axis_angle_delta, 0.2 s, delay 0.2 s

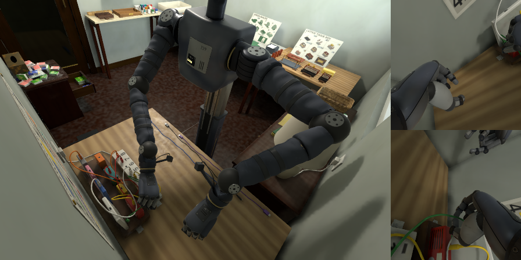R 577 227 105, 50 12 -86, 25 93 27, 0, tips 18 37 106, 19 52 108, 7 45 63, -10 42 56, -22 42 51. L 521 413 200, -1 0 -100, -100 2 1, 15, tips 15 -25 124, 15 -69 126, 6 -43 74, -10 -40 66, -21 -39 59. Base. Camera 708 497 856, -56 -42 -72, -69 71 12

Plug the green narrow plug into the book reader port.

right position: -3.1 -0.7 6.4; rotation: 0.75 -0.34 0.56 2.5; thumb: 0.0 0.7 -0.3; index: 0.1 -0.6 -0.4; middle: 0.0 -0.1 0.0; ring: 0.0 0.0 0.0; little: 0.0 0.0 0.0
left position: 0.0 0.0 0.0; thumb: 0.0 0.0 0.0; index: 0.0 0.0 0.0; middle: 0.0 -0.1 0.0; ring: 0.0 0.0 0.0; little: 0.0 0.0 0.0
base: 0.0 0.0 0.0
